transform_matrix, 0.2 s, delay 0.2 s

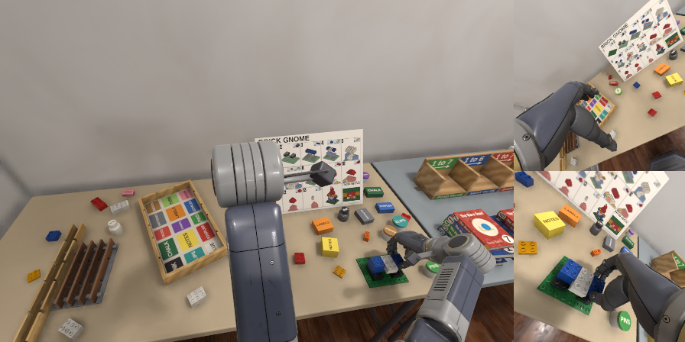R 449 -500 63, 0 1 -100, 100 0 0, 25, tips 15 25 124, 25 65 125, 7 65 124, -10 43 56, -22 42 51. L 424 -47 382, 0 0 -100, -100 0 0, 96, tips 15 12 123, 21 -106 124, 4 -106 125, -13 -107 122, -28 -104 102. Base. Camera 113 -12 761, 75 -12 -65, -15 -99 0
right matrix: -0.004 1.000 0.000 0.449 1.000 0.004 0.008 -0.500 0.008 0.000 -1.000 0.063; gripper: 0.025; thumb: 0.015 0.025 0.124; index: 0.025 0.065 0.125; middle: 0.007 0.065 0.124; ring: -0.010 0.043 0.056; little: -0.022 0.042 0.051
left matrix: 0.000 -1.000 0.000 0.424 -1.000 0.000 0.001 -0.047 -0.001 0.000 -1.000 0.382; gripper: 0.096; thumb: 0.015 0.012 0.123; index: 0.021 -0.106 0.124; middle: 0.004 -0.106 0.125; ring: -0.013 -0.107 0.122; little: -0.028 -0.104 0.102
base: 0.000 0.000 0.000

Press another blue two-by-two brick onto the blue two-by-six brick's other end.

right matrix: -0.010 1.000 -0.007 0.448 1.000 0.010 0.016 -0.499 0.016 -0.006 -1.000 0.057; gripper: 0.010; thumb: 0.016 0.035 0.121; index: 0.024 0.060 0.123; middle: 0.007 0.060 0.122; ring: -0.010 0.044 0.056
left matrix: 0.000 -1.000 -0.001 0.425 -1.000 0.000 0.003 -0.049 -0.003 0.001 -1.000 0.381
